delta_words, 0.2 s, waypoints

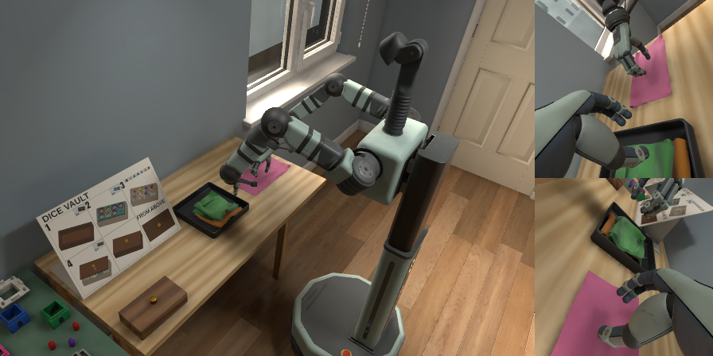R 59 1128 1472, -1 100 -6, -81 -4 -58, 44, tips 13 11 104, 20 68 105, 5 68 105, -8 34 55. L -38 1065 1282, 3 99 12, -2 12 -99, 40, tips 13 -13 104, 20 -66 105, 5 -66 105, -9 -33 55. Base. Camera 1194, 5 62 79, 100 -8 0

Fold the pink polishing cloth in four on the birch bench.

R left 25 down 5 near 15 tipaway 1 ccw 7 tipright 1 open 1t500500500i500500500m500500500r500500500 L left 15 up 5 near 10 cw 3 open 1t500500500i500500500m500501500r500500500 B500500500
